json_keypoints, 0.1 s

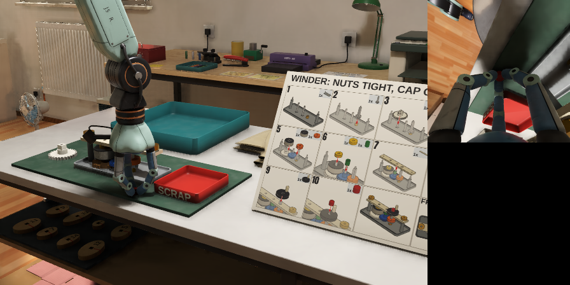R 395 -126 25, -1 0 -100, 100 -1 -1, 9, tips 0 -11 145, 13 7 146, -10 6 146. Base. Camera -369 -826 460, 80 52 -31, 54 -84 -1
{"arm": {"points": [396.0, -126.2, 144.8, 380.9, -125.4, 24.9, 409.6, -125.7, 24.7], "thumb": [0.0, -11.1, 145.1], "index": [12.5, 7.1, 146.3], "middle": [-10.0, 6.0, 146.4]}, "base": [0.0, 0.0, 0.000]}

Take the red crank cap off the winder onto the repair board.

{"arm": {"points": [396.2, -125.8, 144.8, 383.0, -125.1, 24.8, 408.0, -125.3, 24.7], "thumb": [0.0, 1.0, 138.2], "index": [-7.6, -4.1, 132.8], "middle": [9.9, -3.1, 134.0]}}
